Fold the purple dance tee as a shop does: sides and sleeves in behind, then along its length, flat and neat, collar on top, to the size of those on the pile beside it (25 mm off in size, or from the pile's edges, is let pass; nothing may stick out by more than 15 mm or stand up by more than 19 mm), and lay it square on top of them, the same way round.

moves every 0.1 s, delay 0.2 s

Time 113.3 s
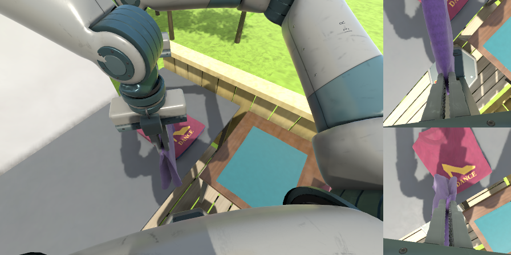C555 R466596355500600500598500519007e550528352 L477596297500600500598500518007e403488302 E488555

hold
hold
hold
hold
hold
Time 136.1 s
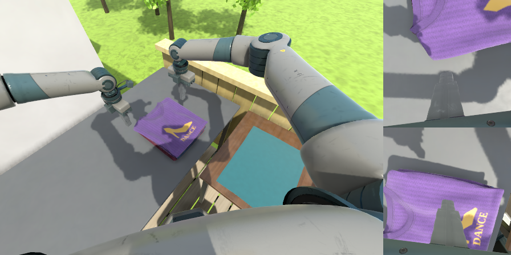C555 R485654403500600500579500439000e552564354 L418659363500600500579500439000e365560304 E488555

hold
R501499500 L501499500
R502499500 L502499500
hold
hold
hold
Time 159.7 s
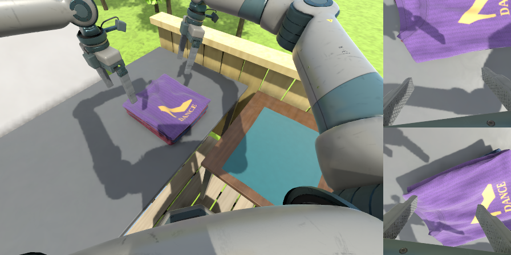C555 R488608408469595491525499403110e569546354 L432603358500600500579500439128e367530302 E488555

R505506500489519508495
R504505501489519508500
R504506501488519507497e511512498 Le501500501
R503506501487518507500e508510499
R503505501486518507497e508511498
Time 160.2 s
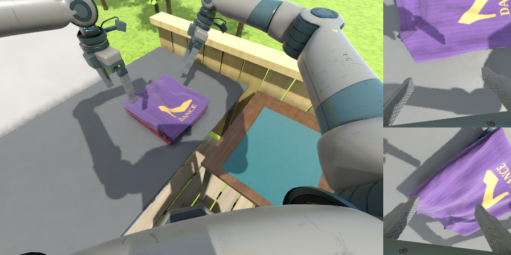C555 R490611409455588487495483402102e575552353 L432603357500600500579500439128e367530302 E488555

R503506501486518507500
R503506501486518507497
R502506500485517506500
R502506500485516506500
R502507500484516506500
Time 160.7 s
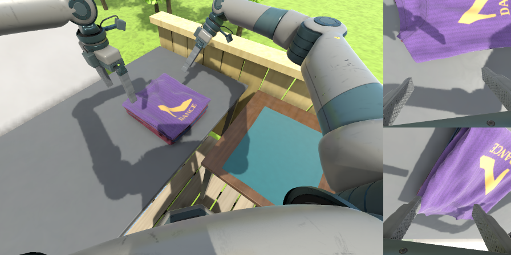C555 R491613410442580483472461412096e579556352 L432602358500600500579500439128e367530302 E488555

R502507501484516506495
R501507501484515506500
R500507501484514506500
R500507501483513505500
R500508501483513505495
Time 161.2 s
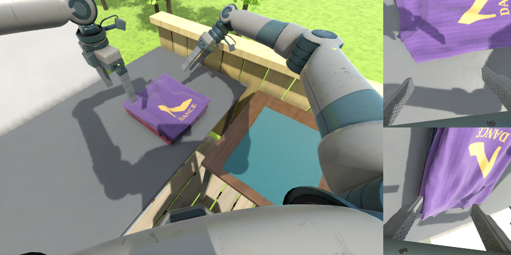C555 R492616411431569480459439433091e581563351 L432602358500600500579500439128e367530302 E488555

R500507500483512505500
R500507500484512505500
R500507500484511504500e494511499
R500507500484510504496
R500507500485509504500
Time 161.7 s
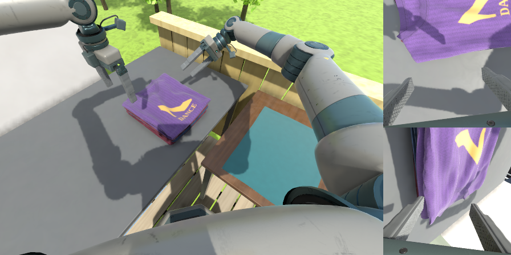C555 R492619411423559477454423456086e580570350 L432602358500600500579500439128e367530302 E488555

R500507500485508504500
R499506501486508503500e489518499
R499506501488507502500e487520500
R499507500492504502500e488515499
R500507500496502501497e490509499
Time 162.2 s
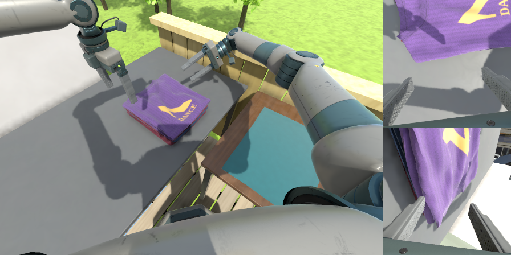C555 R492623412417549475454413481082e577577350 L432603357500600500579500439128e367530302 E488555

R500506500499501500497
R500506500500500500500
R499505500
R499504499
R500502499
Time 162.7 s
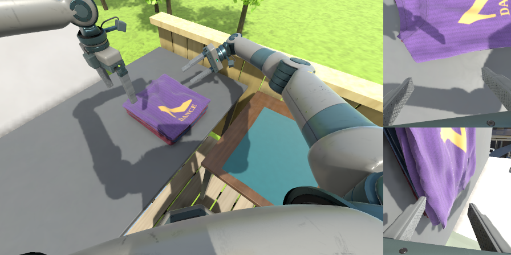C555 R491627413415547475455412487079e574580350 L432603358500600500579500439128e367530302 E488555

hold
hold
hold
R500500499
R498501499
R496502498
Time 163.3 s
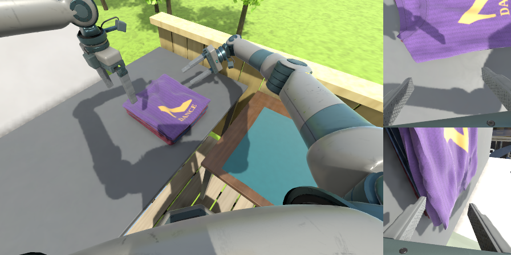C555 R491628413415547475455412487079e573581350 L432603357500600500579500439128e367530302 E488555

R495503497
R495503497501501500500
R495504497
R495504497
R495504497
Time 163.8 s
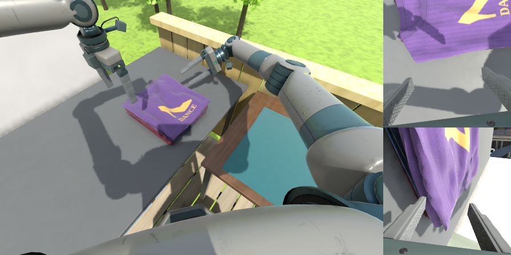C555 R489629413415547476455412486079e573582350 L432603358500600500579500439128e367530302 E488555

R495504497
R495504497
R495504497
R494503497
R494502497
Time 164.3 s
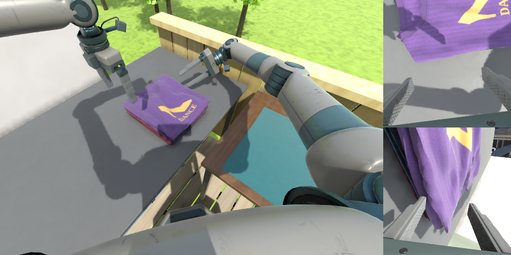C555 R487631412415547476455412487079e572583349 L432603358500600500579500439128e367530302 E488555

R493501497
R493500497
R493500497
R493499496
R494499496
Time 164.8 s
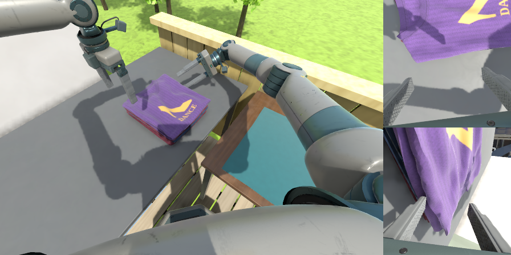C555 R484632411415547476455412486079e571584349 L432603358500600500579500439128e367530302 E488555

R494499497
R494499497
R493498497
R493498496
R493498496
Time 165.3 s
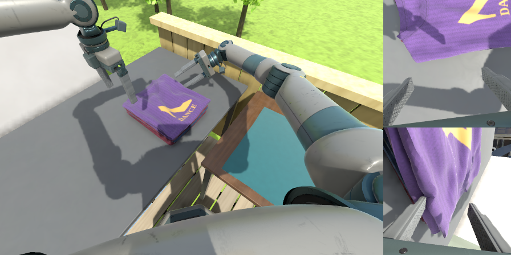C555 R481632410415547476455412486079e571584349 L432603358500600500579500439128e367530302 E488555

R493498497
R494499497
R493499497
R493499497
R493499496
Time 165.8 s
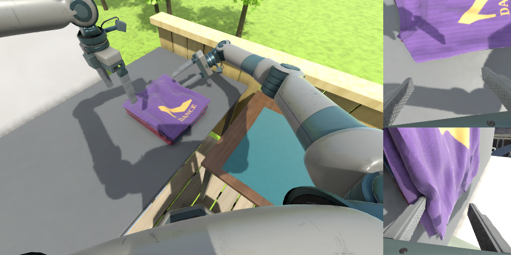C555 R478632409415547476455412486079e570584349 L432603358500600500579500439128e367530302 E488555

R493499496
hold
hold
hold
hold
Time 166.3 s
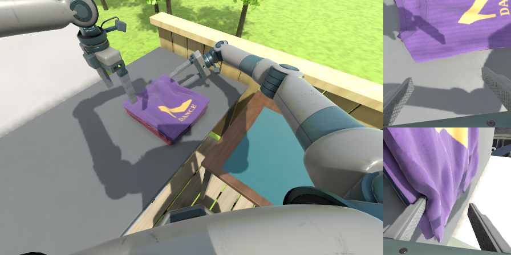C555 R476632409415547476455412486079e569585349 L432603358500600500579500439128e367530302 E488555

hold
R500500499
R500501499
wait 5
R499501498
R499500498
R498500497
R498500496
R497500495
R497500495
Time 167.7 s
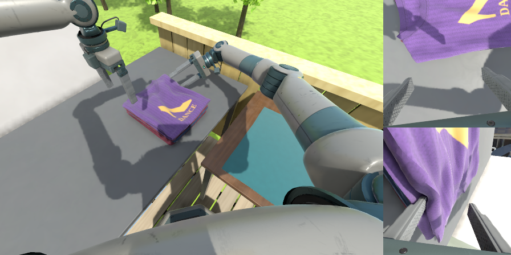C555 R476632408415547476455412486079e569585349 L432603358500600500579500439128e367530302 E488555

R497500495
R498500495
R498500495
R497501495
R497500494
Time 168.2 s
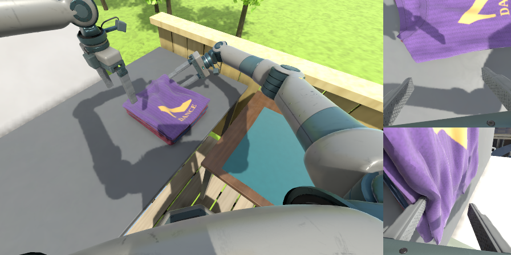C555 R475632407415547476455412486079e571585349 L432603358500600500579500439128e367530302 E488555

R497500494
R497500495
R497500495
R497500494
R497500494
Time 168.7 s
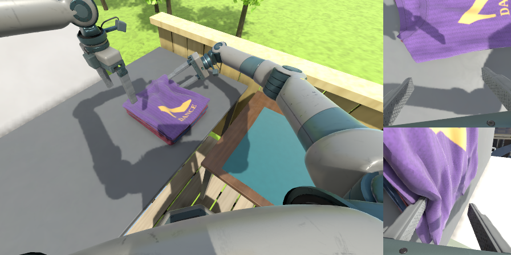C555 R474632406415548476455412486079e572586349 L432603358500600500579500439128e367530302 E488555

R497500494
R496500495
R497500495
R497500496
hold
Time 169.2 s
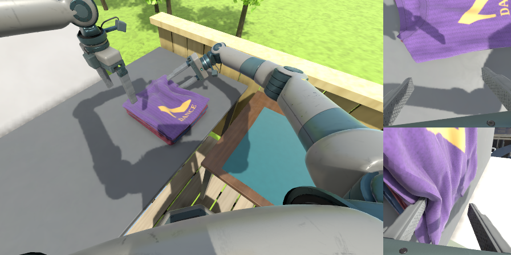C555 R473632404415548476454412486079e573586348 L432603358500600500579500439128e367530302 E488555

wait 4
R500498498
R499497498
R500495498
R502495499
R507494501
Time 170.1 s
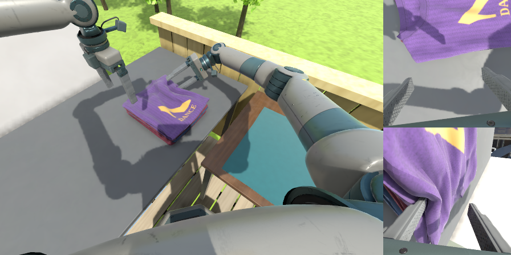C555 R472632404415548476454412486079e573586348 L432603358500600500579500439128e367530302 E488555

R512494504
R517494506
R520495508
R522495509
R524494510
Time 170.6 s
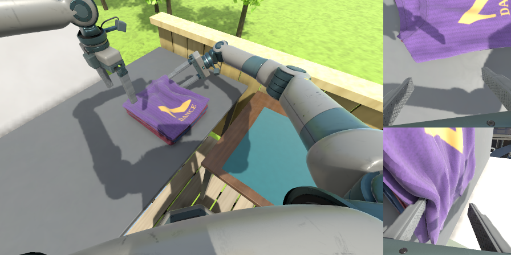C555 R477629405415547476455412486079e575585348 L432603358500600500579500439128e367530302 E488555

R525494510
R526495510
R525495511
R522496510
R518496508
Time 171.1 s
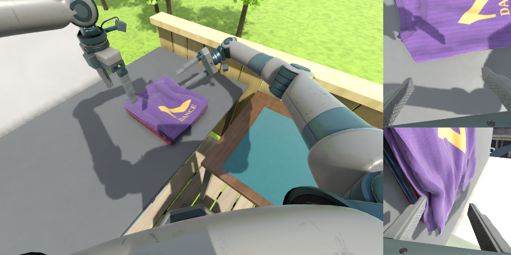C555 R487628410415547476455412486079e576583348 L432603358500600500579500439128e367530302 E488555

R513498506
R508498503
hold
hold
hold
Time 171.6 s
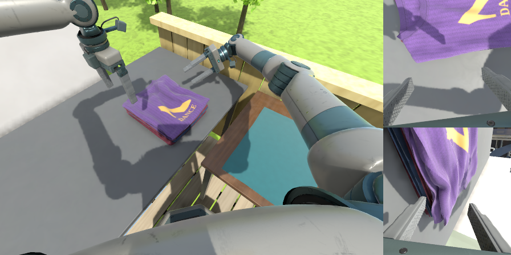C555 R494627413415547476455412486079e575582349 L432603358500600500579500439128e367530302 E488555

R495499503500502500500
R491498506500504500500
R486498510500506499500e491496504
R484498511500507499500e492495504
R483498512500507499500
R482498512500508499500
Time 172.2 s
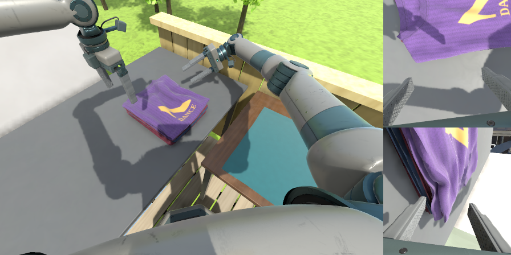C555 R490626417414548480453412489079e573581350 L432603357500600500579500439128e367530302 E488555

R481497512500508499500
R480498512500509499500
R479498511501509499500
R480499511501509499500
R480499510500508500500
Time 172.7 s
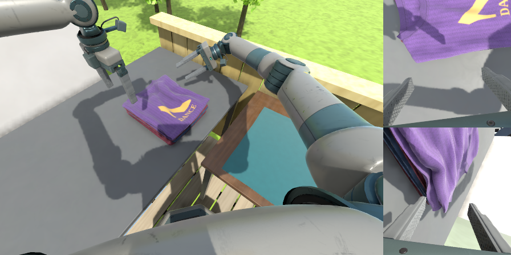C555 R482626422413549489451413495079e571580350 L432603357500600500579500439128e367530302 E488555

R481499510500508500500
R482500508500507500500
R484500507501506499500
R483502503500504499500
R482505501
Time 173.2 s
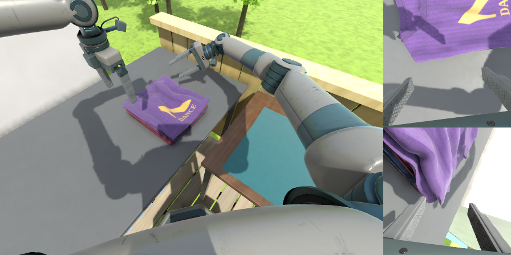C555 R474626427413550500450413500079e569581351 L432603357500600500579500439128e367530302 E488555

R481508498500501500500
R482509497
R484509495
R486508495
R488507494
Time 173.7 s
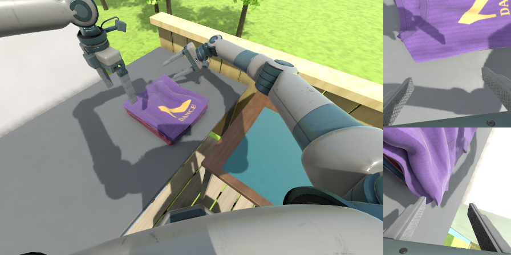C555 R466629427413550502450413501079e563583351 L432603357500600500579500439128e367530302 E488555

R488505495
R489503495
R490502496
R494500496
R497500497
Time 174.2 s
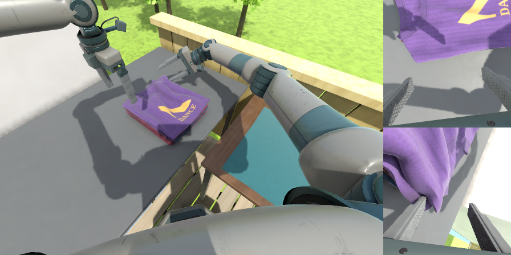C555 R461632425413550502450413502079e560584350 L432603357500600500579500439128e367530302 E488555

hold
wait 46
R499500498
R498500497
R498499496
R498499495
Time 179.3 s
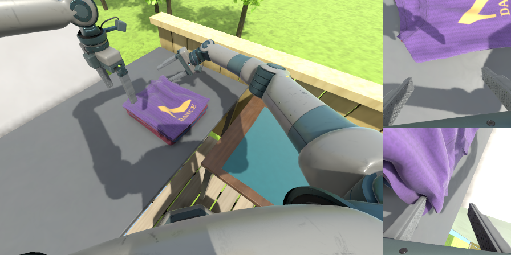C555 R459632425414550502450413501079e560585350 L432603358500600500579500439128e367530302 E488555

R498500495
R498500496
R498500495
R497500495
R497500495
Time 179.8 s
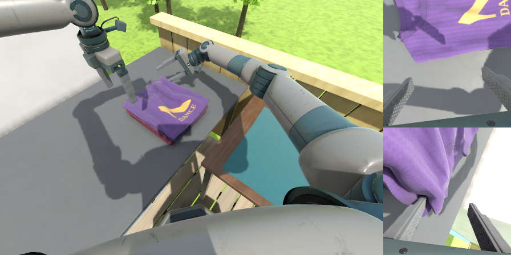C555 R458632423414550502450413501079e561585350 L432603358500600500579500439128e367530302 E488555

R497500495
hold
R498500496
hold
R499499497
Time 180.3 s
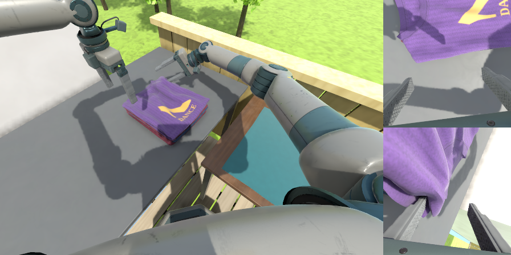C555 R457632422414550502450414501079e562585350 L432603358500600500579500439128e367530302 E488555

hold
R499500498
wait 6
R500498499
R500497499
R502495499
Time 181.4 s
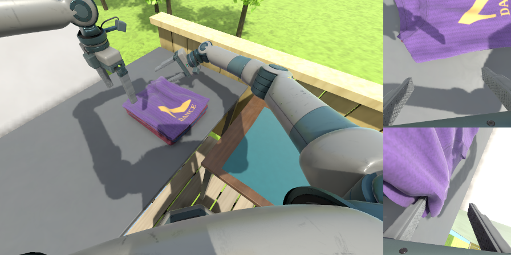C555 R457632422414550502450414501079e562585350 L432603358500600500579500439128e367530302 E488555

R504494499
R509494500
R513494501
R518494503
R522493504
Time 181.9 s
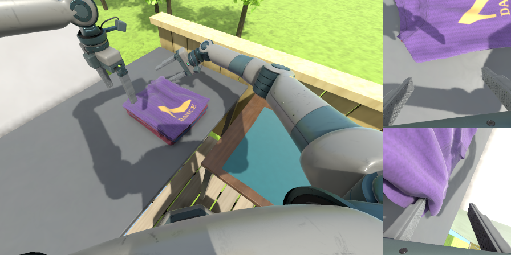C555 R459630422414550502450414501079e564585350 L432603357500600500579500439128e367530302 E488555

R525492505
R527491505
R527489505
R524488503501500500503
R517489501503498499500
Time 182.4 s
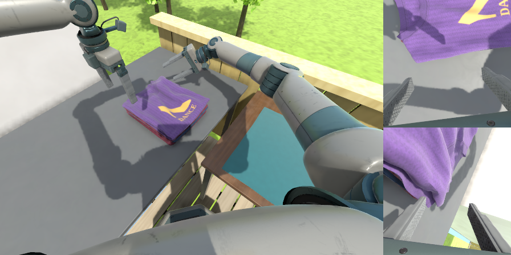C555 R470627424413550502450413501079e570583350 L432603357500600500579500439128e367530302 E488555

R510492499506496497500
R505493497508495496500
R504494496509494495500e504487502
R504494496510494495500e504488502
R504493496510493494504
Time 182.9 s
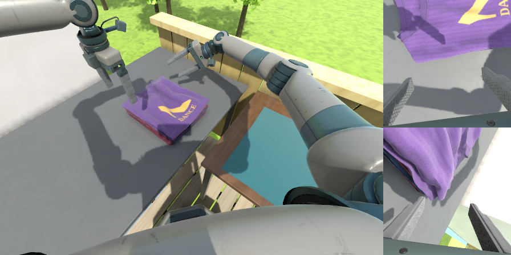C555 R475624425415553502447416492082e575580350 L432603358500600500579500439128e367530302 E488555

R503494495511492494500
R503493495511492494500
R504493495512491494500
R504492496512491493504
R505493496513490493500
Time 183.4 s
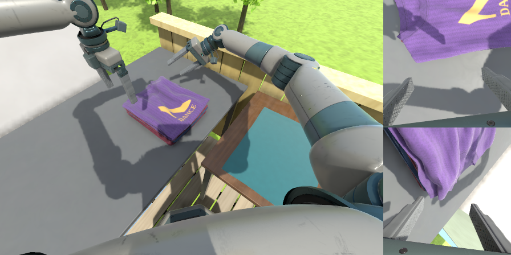C555 R476621423421561502441425470090e576575350 L432604358500600500579500439128e367530302 E488555

R504492496513489493500
R504493495513488493500
R504492494512488492504
R504492494513488492500
R504491494513487492500
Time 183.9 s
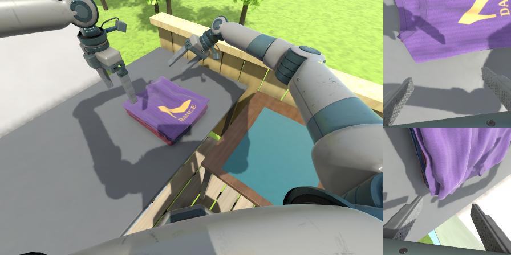C555 R478618421428569502441439447094e577571351 L432604357500600500579500439128e367530302 E488555

R504493494513486492500
R504492495513486492504
R503493494512486492500e494483504
R503493494512485491500e493484503
R503492494512485491500e493484503
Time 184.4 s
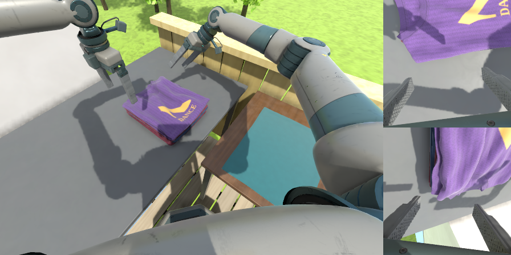C555 R480616420435576502447457427098e577565352 L432604357500600500579500439128e367530302 E488555

R504492494512484491505
R504493494511484491500
R503493494511483491500
R503493494511483492500
R502493493510482492505
